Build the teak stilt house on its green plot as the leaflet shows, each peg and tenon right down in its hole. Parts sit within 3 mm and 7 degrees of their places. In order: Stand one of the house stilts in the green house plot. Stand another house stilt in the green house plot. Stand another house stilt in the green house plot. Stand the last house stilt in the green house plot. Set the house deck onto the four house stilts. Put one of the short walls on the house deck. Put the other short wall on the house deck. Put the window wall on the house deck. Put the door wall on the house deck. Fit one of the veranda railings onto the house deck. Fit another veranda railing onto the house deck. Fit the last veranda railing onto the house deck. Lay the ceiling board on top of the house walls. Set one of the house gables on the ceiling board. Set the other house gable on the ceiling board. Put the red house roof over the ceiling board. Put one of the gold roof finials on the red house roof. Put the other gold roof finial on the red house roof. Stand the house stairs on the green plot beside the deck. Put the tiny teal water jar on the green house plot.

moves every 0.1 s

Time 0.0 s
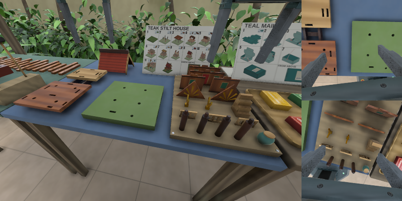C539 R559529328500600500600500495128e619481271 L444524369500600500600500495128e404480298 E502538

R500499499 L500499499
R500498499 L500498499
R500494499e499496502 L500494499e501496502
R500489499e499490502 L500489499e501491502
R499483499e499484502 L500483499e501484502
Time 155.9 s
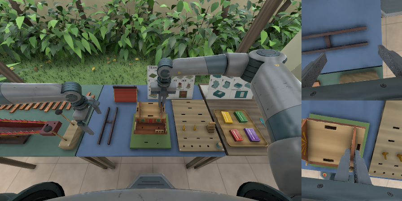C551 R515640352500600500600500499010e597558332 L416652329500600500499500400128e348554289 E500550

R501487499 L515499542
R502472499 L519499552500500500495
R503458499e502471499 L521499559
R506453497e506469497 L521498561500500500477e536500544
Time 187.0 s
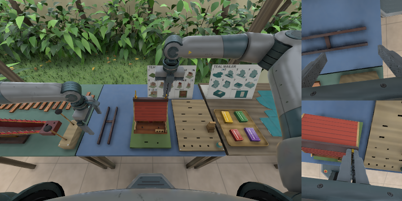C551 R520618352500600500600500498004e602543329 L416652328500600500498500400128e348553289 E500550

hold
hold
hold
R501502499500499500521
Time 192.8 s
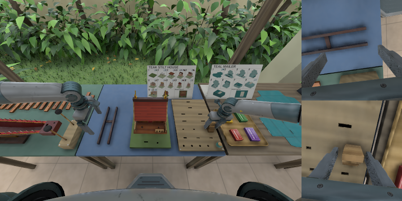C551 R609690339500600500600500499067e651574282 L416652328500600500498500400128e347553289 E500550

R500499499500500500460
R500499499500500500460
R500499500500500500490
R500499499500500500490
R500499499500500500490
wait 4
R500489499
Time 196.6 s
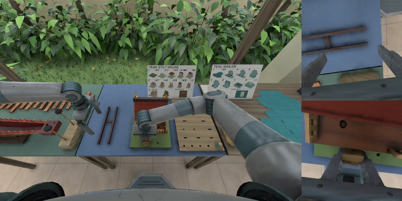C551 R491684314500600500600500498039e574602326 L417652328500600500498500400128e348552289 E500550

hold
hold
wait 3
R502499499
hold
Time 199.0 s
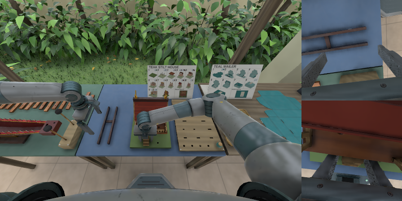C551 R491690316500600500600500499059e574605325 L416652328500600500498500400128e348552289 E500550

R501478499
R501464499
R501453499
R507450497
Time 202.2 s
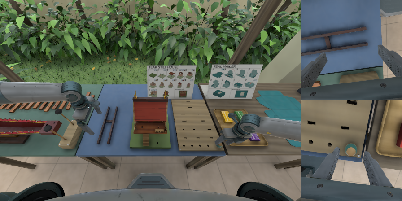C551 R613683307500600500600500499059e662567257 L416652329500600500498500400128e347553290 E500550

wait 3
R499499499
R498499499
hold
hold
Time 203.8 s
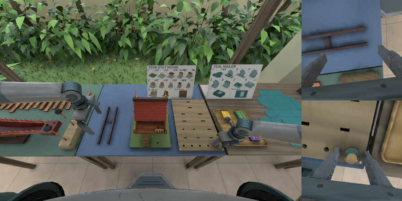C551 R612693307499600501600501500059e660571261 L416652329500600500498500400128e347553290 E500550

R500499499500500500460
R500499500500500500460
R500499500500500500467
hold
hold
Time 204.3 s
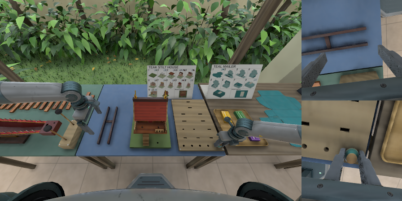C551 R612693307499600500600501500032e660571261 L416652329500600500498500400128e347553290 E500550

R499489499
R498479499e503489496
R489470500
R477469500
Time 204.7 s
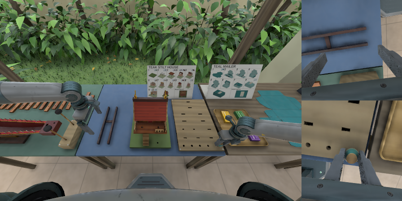C551 R611688308499600501600501500032e660569260 L416652329500600500498500400128e347553290 E500550

R459474500
R445481501
R434488502
R430493503500501500500
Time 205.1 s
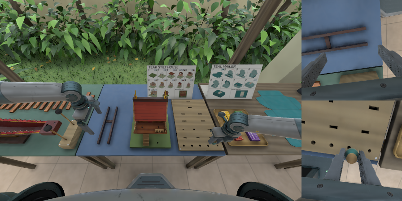C551 R595680308500600501600500500032e658571268 L416652329500600500498500400128e347553290 E500550

R429496502e469524556
R430498501e462524559
R430499501
R430499502
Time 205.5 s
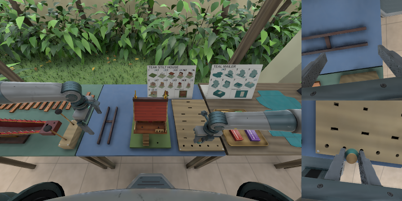C551 R572680309500600500600500499032e647579287 L416652329500600500498500400128e348553290 E500550

R429499502
R429499502
R430499501
R430499501e437521546
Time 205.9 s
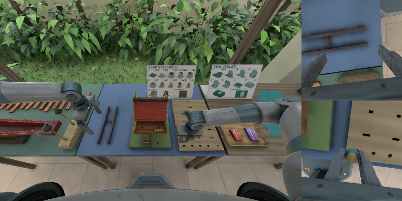C551 R548680310500600500600500499032e629588305 L416652329500600500498500400128e348553289 E500550

R430500502e434520542
R430502502
R433507502
R439512501
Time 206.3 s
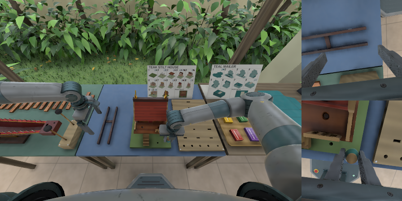C551 R524681312500600500600500499032e607596318 L416652328500600500498500400128e348552289 E500550

R454516500
R470518500
R486513500
R495507499
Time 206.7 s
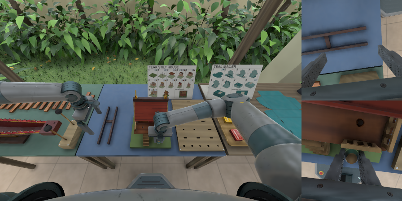C551 R512686312500600500600500499032e594602321 L416652328500600500498500400128e348552289 E500550

R499502499
hold
hold
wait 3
R502499499
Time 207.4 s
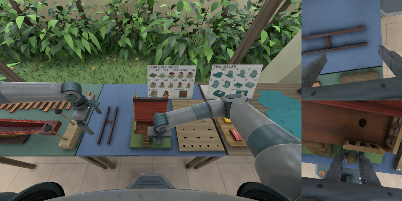C551 R511687312500600500600500499032e594602321 L416652328500600500498500400128e348552289 E500550

hold
R502499499
hold
hold
R501502500500500499500
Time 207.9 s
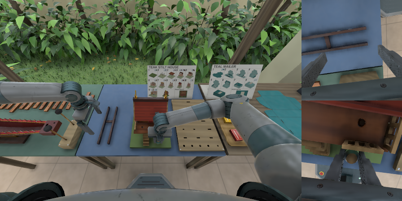C551 R511687312500600500600500499032e594602321 L416652328500600500498500400128e348552289 E500550

R501505500
R501509500
R501511500
R501511500
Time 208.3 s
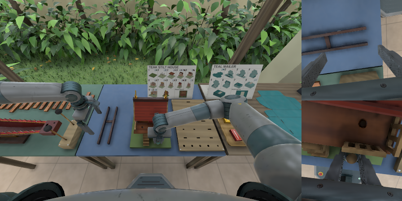C551 R511690312501600500600499499032e593603320 L416652328500600500498500400128e348552289 E500550

R501510499
R501507499
hold
hold
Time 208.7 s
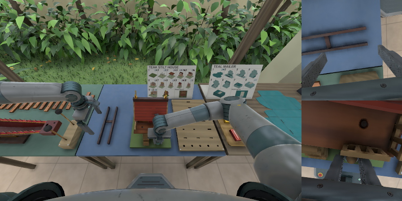C551 R511692312500600500600500499032e593604320 L416652329500600500498500400128e348553289 E500550

R501502499500501500522
hold
hold
hold
R501497499
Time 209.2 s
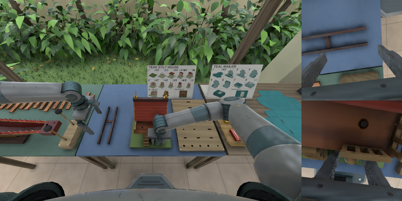C551 R511693312501600500600499498054e593605319 L416652328500600500498500400128e348552289 E500550

R501487499
R502474500
R504462500
R510456500
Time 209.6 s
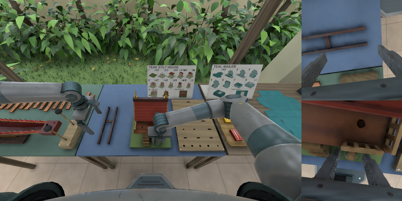C551 R512686312500600501600500498054e594601321 L416652328500600500498500400128e348552289 E500550

R523455500
R536456501500499500521
R546461501
R550466502500500500531
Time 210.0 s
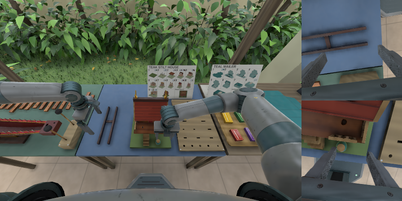C551 R521671313500600501600500499075e605591321 L416652328500600500498500400128e348552289 E500550

R552470503
R552473503499500500524
R553475503
R554477502500500500504
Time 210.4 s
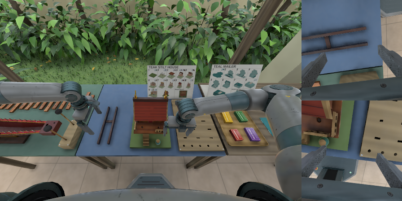C551 R536663314500600500600500499124e623581313 L416652328500600500498500400128e348553289 E500550

R553482502500500500500
R549488502e541477466
R538499501
R526506501
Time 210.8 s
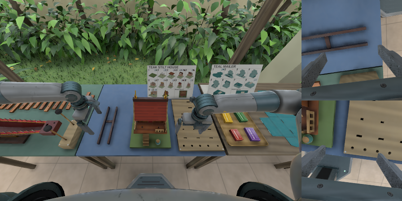C551 R555657315499600500600501499128e637573301 L416652329500600500498500400128e347553289 E500550

R514508500
hold
hold
hold
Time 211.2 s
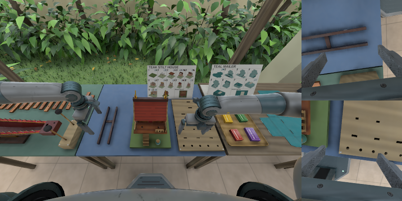C551 R559659315500600500600500499128e640574298 L416652329500600500498500400128e348553289 E500550

hold
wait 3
R499500499
hold
hold
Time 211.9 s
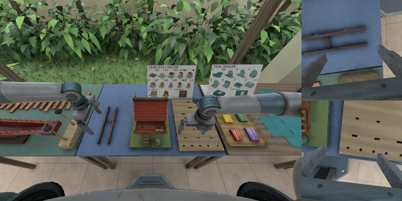C551 R558659315500600500600500499128e640574299 L416652329500600500498500400128e348553289 E500550

hold
hold
hold
hold
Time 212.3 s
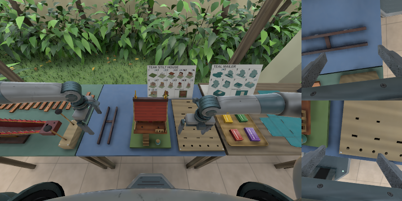C551 R558659315500600500600500499128e640574299 L416652329500600500498500400128e348553289 E500550

hold
hold
hold
hold
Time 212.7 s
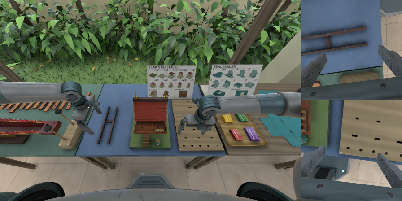C551 R558659315500600500600500499128e640574299 L416652329500600500498500400128e348553289 E500550

done
